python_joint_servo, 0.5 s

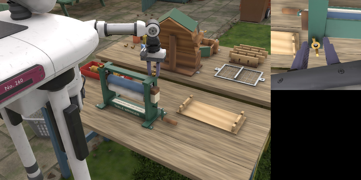R joints -46 107 88 104 73 88 -72, 724 -62 1037, 0 0 -100, -24 97 0, 30. Torso joints 677. Base. Camera -217 -623 1636, 69 49 -53, 55 -83 -6
arm.servo_j([-0.808, 1.869, 1.537, 1.816, 1.273, 1.530, -1.254])
arm.gripper.move(0.030)
torso.move(0.677)
base.move(0.000, 0.000, 0.000)

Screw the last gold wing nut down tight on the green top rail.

arm.servo_j([-0.808, 1.861, 1.530, 1.816, 1.279, 1.537, -1.173])
arm.gripper.move(0.000)
